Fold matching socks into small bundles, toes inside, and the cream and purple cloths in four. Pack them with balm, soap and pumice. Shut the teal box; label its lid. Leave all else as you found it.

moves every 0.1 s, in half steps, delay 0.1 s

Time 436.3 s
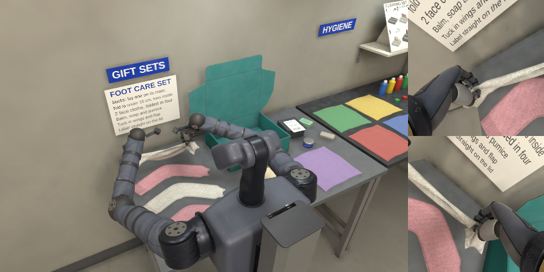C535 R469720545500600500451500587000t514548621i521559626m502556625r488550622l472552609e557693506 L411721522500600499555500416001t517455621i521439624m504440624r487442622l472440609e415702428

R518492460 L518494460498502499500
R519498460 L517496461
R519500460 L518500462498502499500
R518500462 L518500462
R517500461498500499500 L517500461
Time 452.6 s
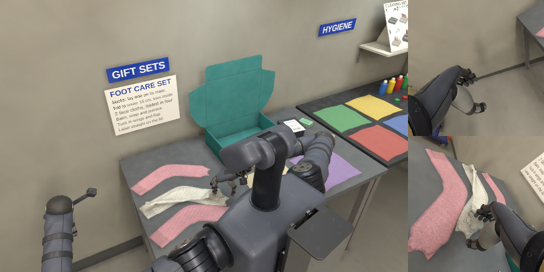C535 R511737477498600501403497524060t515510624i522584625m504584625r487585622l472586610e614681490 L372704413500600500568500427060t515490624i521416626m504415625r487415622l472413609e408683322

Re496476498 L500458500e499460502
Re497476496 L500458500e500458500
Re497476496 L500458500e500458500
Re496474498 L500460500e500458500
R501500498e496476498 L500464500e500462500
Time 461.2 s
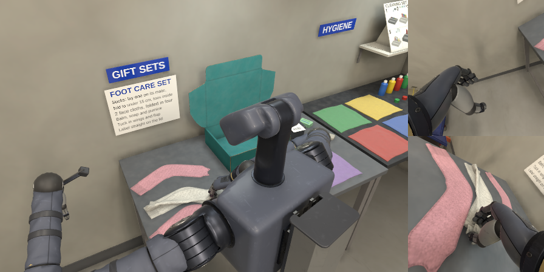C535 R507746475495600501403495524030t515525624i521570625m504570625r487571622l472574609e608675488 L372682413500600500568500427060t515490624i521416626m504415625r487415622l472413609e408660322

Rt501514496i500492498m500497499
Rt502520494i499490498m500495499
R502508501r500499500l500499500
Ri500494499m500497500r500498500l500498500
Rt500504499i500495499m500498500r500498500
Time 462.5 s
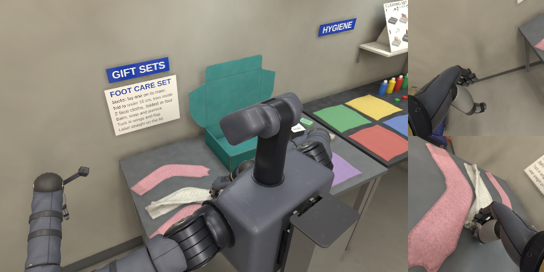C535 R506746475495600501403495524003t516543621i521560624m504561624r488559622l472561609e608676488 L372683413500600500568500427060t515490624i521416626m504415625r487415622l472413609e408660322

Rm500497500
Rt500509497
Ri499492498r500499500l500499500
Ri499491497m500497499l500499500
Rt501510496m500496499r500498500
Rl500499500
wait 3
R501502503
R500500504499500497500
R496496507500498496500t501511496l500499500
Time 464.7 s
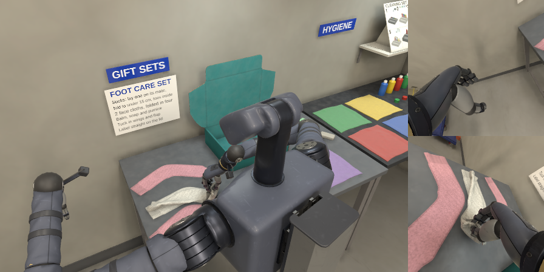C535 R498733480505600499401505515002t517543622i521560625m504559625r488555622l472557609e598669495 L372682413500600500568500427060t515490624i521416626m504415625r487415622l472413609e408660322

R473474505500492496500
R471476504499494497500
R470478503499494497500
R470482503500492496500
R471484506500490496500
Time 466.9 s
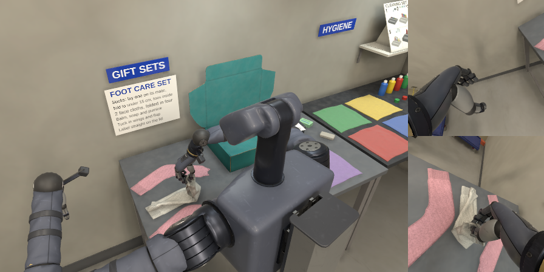C535 R472721482518598502402518490002t517543622i521560625m504559624r488554622l472557609e565663500 L372683413500600500568500427060t515490624i521416626m504415625r487415622l472413609e408660322

R488502497
R485502495
R481504493
R477504493
R475506492
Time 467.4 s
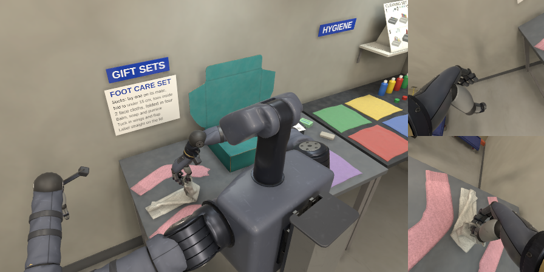C535 R468722481518598502402519490002t517543622i521560625m504559624r488554622l472557609e562663499 L372683413500600500568500427060t515490624i521416626m504415625r487415622l472413609e408660322

R473508491
R473508491
R473508491
R476510490
R478510491
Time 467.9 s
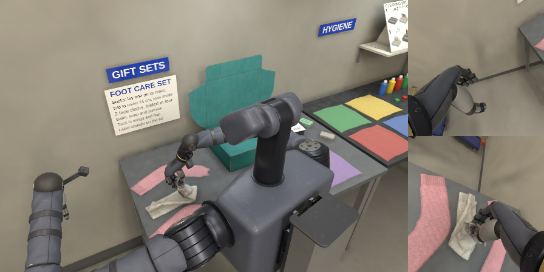C535 R461724479519598502402519489002t517543622i521560625m504559624r488554622l472557609e554665497 L372683413500600500568500427060t515490624i521416626m504415625r487415622l472413609e408660322

R478510489
R478512489
R478514489501500498500
R478514489
R479516492
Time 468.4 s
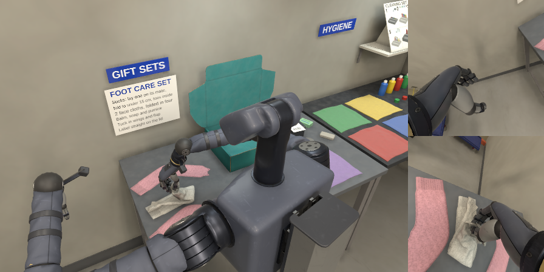C535 R455727476519598502402519490002t517543622i521560625m504559624r488554622l472557609e547667495 L372683413500600500568500427060t515490624i521416626m504415625r487415622l472413609e408660322

R479518492
R482520491
R482520491500500500500
R482520491
R484520492
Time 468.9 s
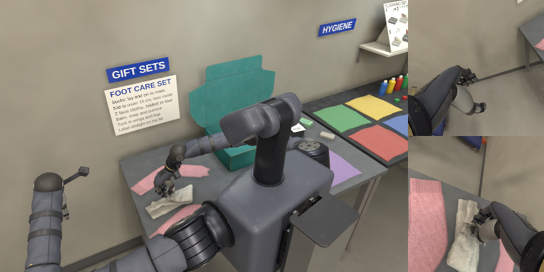C535 R449733473520598502403520490002t517543622i521560625m504559624r488554622l472557609e541669492 L372683413500600500568500427060t515490624i521416626m504415625r487415622l472413609e408660322

R487520494501500498500
R487516494
R490512497
R495510497
R498506499e496494500
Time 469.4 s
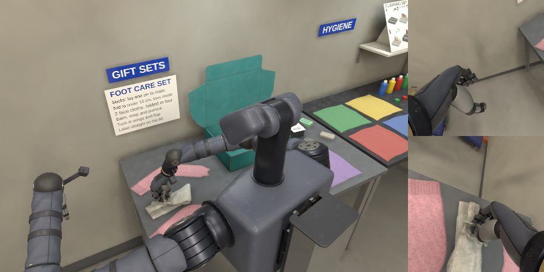C535 R446737472521598502403521490002t517543622i521560625m504559624r488554622l472557609e537671489 L372683413500600500568500427060t515490624i521416626m504415625r487415622l472413609e408660322

hold
hold
hold
R495506496
R492512494
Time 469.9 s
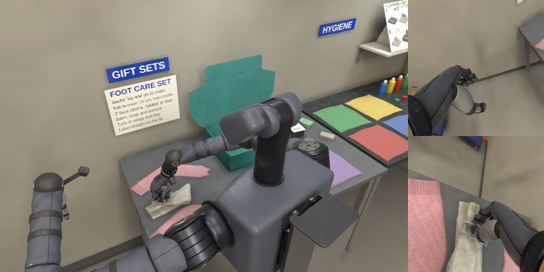C535 R445738472520598502403521490002t517543622i521560625m504559624r488554622l472557609e536671489 L372683413500600500568500427060t515490624i521416626m504415625r487415622l472413609e408660322

R490512493
R492510494
R495508496
hold
hold
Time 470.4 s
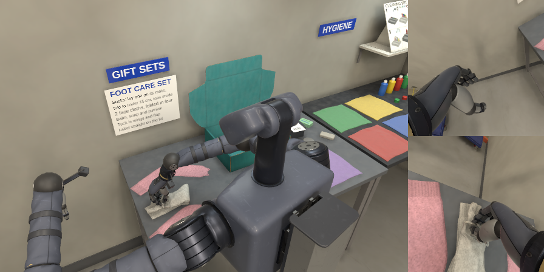C535 R443741470521598502403521490002t517543622i521560625m504559624r488554622l472557609e534672487 L372683413500600500568500427060t515490624i521416626m504415625r487415622l472413609e408660322

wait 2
R500498500
Ri499489497m500496499
Rt499506498i500492498m500498500r500502500l500502500
R500498500t498494501i500500499m500503500r500507500l500507500
R498498499t498488502i500504500m500506501r500509500l499509500
Rt498487502i500506500r500508500l500508500
hold
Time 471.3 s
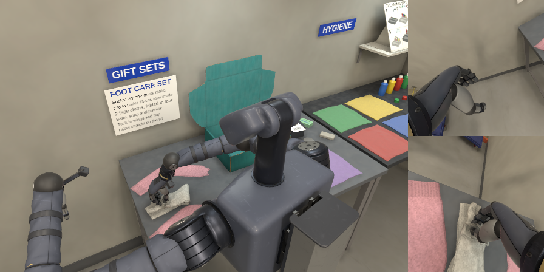C535 R443740470521598502403521490008t516537623i521560625m504561625r488560622l472562609e534672487 L372683413500600500568500427060t515490624i521416626m504415625r487415622l472413609e408660322

Rt500496500i500502500m500501500
hold
Rt500497500i500503500m500503500r500504500l500503500
hold
Rm500503500l500503500
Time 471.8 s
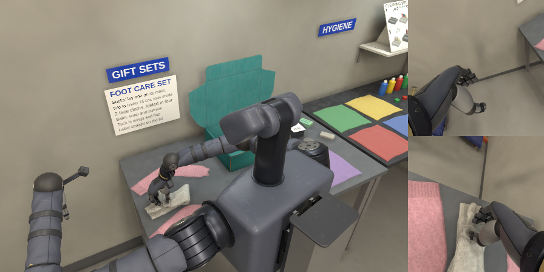C535 R443740470520598502403521490022t515528624i521565625m504565625r488565622l472567609e533672487 L372683413500600500568500427060t515490624i521416626m504415625r487415622l472413609e408660322

hold
Rt500496500i500503500m500504500r500503500l500504500
R500498500i500503500r500503500
hold
hold
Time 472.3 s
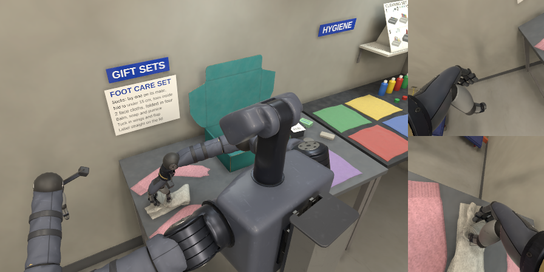C535 R443740470521598502403521490032t514523624i521570625m504571626r487571622l472573609e533672487 L372683413500600500568500427060t515490624i521416626m504415625r487415622l472413609e408660322

Rt501496500i500504500m500504500r500504500l500504500
hold
R498500499
Rt500499500
hold
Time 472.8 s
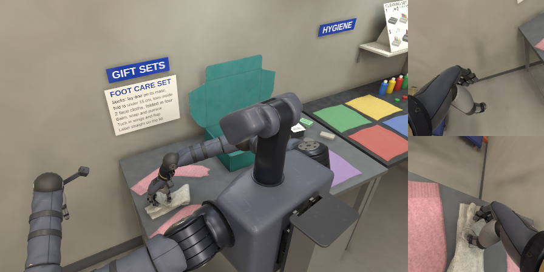C535 R443740470520598502403521490040t515519624i521574625m504575626r487575622l472577609e533672487 L372683413500600500568500427060t515490624i521416626m504415625r487415622l472413609e408660322

hold
R500490500t500495500i500505500m500505500r500505500l500505500
R500480500499500502500t500487500i500513500m500513500r500513500l500513500
R500472500t500485500i500515500m500515500r500515500l501512499
R500466500500500504500
R500462500499500506500l501503499
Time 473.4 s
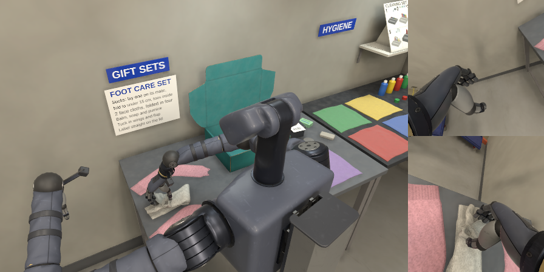C535 R442736470520598502403520489062t515509624i521586625m504586626r487586622l472589609e534670488 L372683413500600500568500427060t515490624i521416626m504415625r487415622l472413609e408660322

R502462501499500506500
R504466502499500506500
R506474505499500506500l499502499
R515480510499498506500
R528482516499498506500
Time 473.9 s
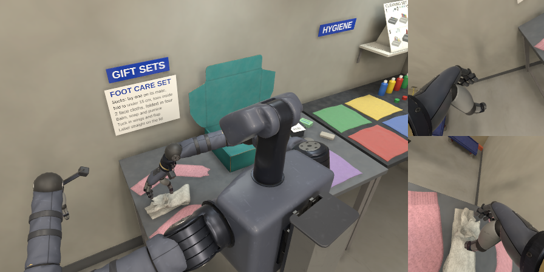C535 R443727470513599502401513489072t515504624i521590625m504590626r487591622l473592608e538667491 L372683413500600500568500427060t515490624i521416626m504415625r487415622l472413609e408660322

R539484521499498506500
R543486526499498506500
R545490526499496506500e557490521
R546494525497496505500e551468523
R540498519497496505500e533426523
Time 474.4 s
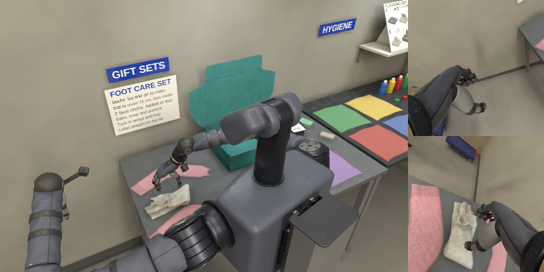C535 R453723476507600501401507487072t515503624i521590625m504590626r487591622l473589609e551665497 L372683413500600500568500427060t515490624i521416626m504415625r487415622l472413609e408660322

R535504515498494508500e515384519
R529508514498496508500e489366504 Le500498500
R518506513e480408495
R507502508e491462496
hold
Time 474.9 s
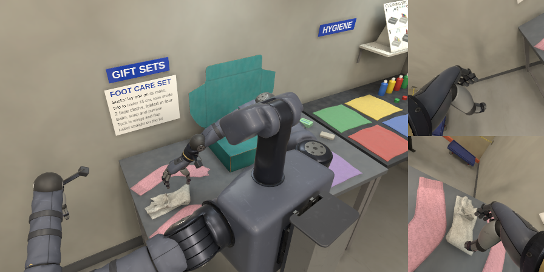C535 R461724481501600500401501483072t515503624i521590625m504591626r487591622l473589609e554638500 L372682413500600500568500427060t515490624i521416626m504415625r487415622l472413609e408660322

hold
hold
hold
R495500497500504500500t500492500i500508500m500508500r500508500l500507497
R489500495500508500500t500484499i500513500m500516500r500513500l500512495
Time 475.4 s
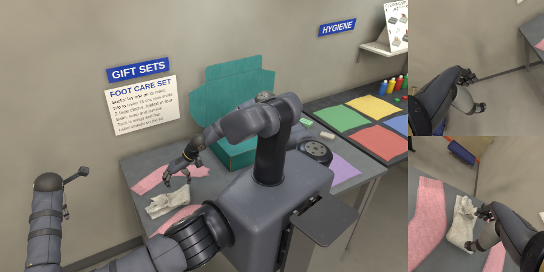C535 R461724481501600500401501483072t515503624i521590625m504591626r487591622l473589609e553638500 L372683413500600500568500427060t515490624i521416626m504415625r487415622l472413609e408660322

R483500494500514500500
R479502492500518500500i500508499r500508499
R474502490502522501500r500505500l499506497
R470502488502526501500r500503500
R469504487500526500500l499503498
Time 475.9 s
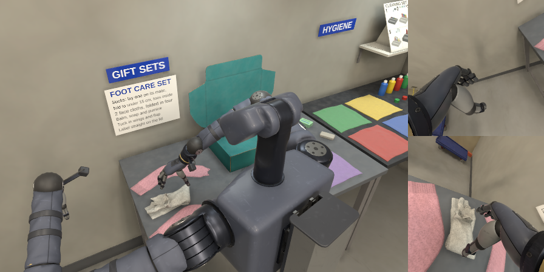C535 R456725479501600500400501498096t515488623i521604625m504606626r487606622l473601604e548637498 L372683413500600500568500427060t515490624i521416626m504415625r487415622l472413609e408660322

R469506490500528500500
R469504490502528501500
R472504489501528503500
R472506489499528502500
R472508489500528500500
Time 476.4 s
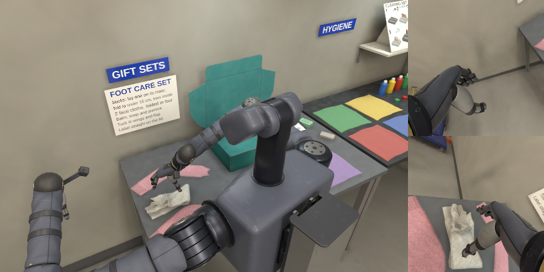C535 R448726476500600500403500524096t515488623i521604625m504606626r487607622l473601604e540642495 L372683413500600500568500427060t515490624i521416626m504415625r487415622l472413609e408660322

R471510490502528501500
R471514490502528501500
R470516492500528500500
R473520491500528500500
R478524494500528500500
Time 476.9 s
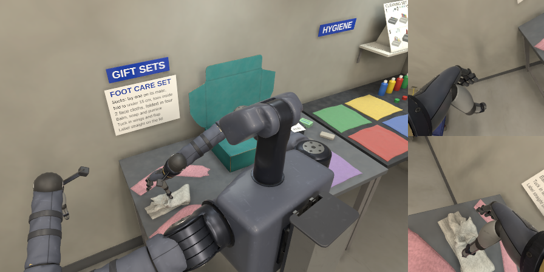C535 R440729473500600500413500550096t515488623i521604625m504606626r487607622l473601604e530649490 L372683413500600500568500427060t515490624i521416626m504415625r487415622l472413609e408660322

R485528495500526500500
R492534498502516501500
R498538499502508501500
R502542501
R502540501
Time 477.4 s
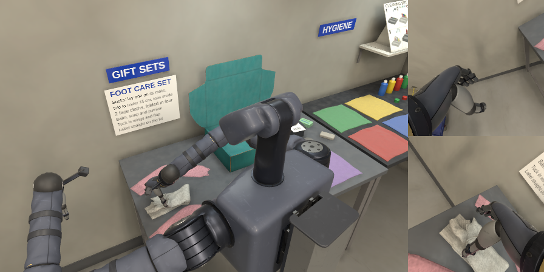C535 R436738472500600500424500565096t515488623i521604625m504606626r487607622l473601604e523656484 L372683413500600500568500427060t515490624i521416626m504415625r487415622l472413609e408660322

R501532498
R500522500
R500512500
hold
R502500501
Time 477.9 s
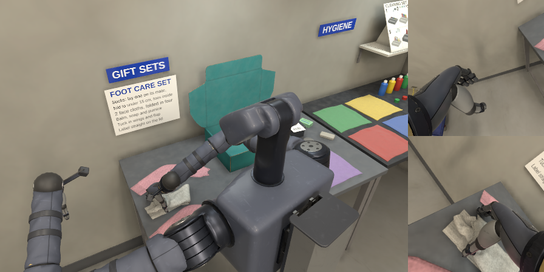C535 R436746472500600500424500566096t515488623i521604625m504606626r487607622l473601604e522661483 L372683413500600500568500427060t515490624i521416626m504415625r487415622l472413609e408660322

hold
hold
R500500500
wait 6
R500500500
hold
hold
R503500499t500502501i500499500m500498500r500498500l499502499
R504500497t500505502i500497501m500496500r500496500l499500500
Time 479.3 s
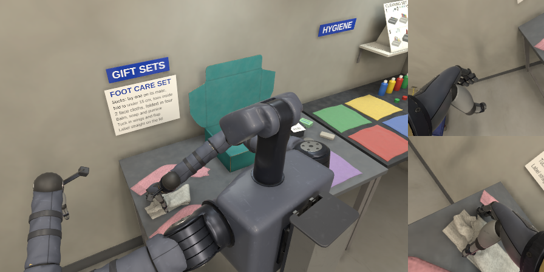C535 R436746472500600500424500566096t515488623i521604625m504606626r487607622l473601604e522661483 L372683413500600500568500427060t515490624i521416626m504415625r487415622l472413609e408660322

R504500495t500508502i500499500m500499500r500494500l500499501
R506500496t500512503i500498500m500499500r500495500
R506500496t500502500i500499499m500496499
Rt500502499i500501499m500496500r500496500l500498501
R504500497m500495500
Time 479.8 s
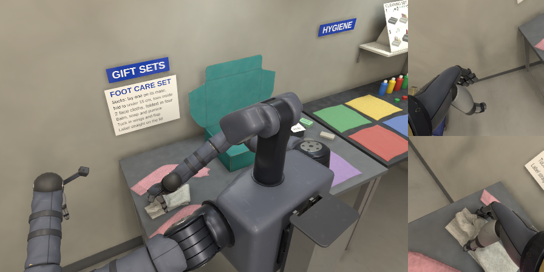C535 R437746471500600500424500566087t515497626i521596627m504603625r487600622l472600605e523661483 L372683413500600500568500427060t515490624i521416626m504415625r487415622l472413609e408660322

R504500495t500502499i500500498m500495500r500496500
R504500495t500502500i500498498m500495500r500497500l500497501
R504500495t500504500i500496498m500495500r500496500l500497501
R506500496t500504500i500499499m500495500r500496500l500498501
R506500496t500504500m500499500r500495500l500496502
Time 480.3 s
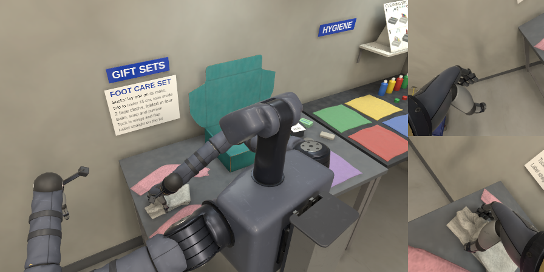C535 R438746470500600500425500566078t515500624i521592625m504594625r488594622l472595607e523661484 L372683413500600500568500427060t515490624i521416626m504415625r487415622l472413609e408660322

R504498495t500511501i500496501m500497500r500494500l500494502
R504498497t500505500i500495500m500495500l500497501
R504500497r500497500l500497501
R504500495t500502500i500497500m500495500r500496500l500496501
R504500495t500499500i501500500m500499500r500496500l500495501
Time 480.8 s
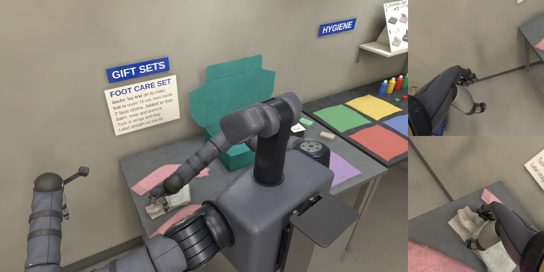C535 R439746469500600500424500566065t515508624i521588625m504588625r488587622l472590609e524661484 L372683413500600500568500427060t515490624i521416626m504415625r487415622l472413609e408660322

R504500497t500506500i500497500m500499500r500496500l500496500
R503500499t500501500m500497500r500499500l500500499
Rt500505500m500498500r500498500l500498500
Rt500512499i500493500m500495500r500496500l500497500
Rt500499500i500499500m500498500r500501500l500501500
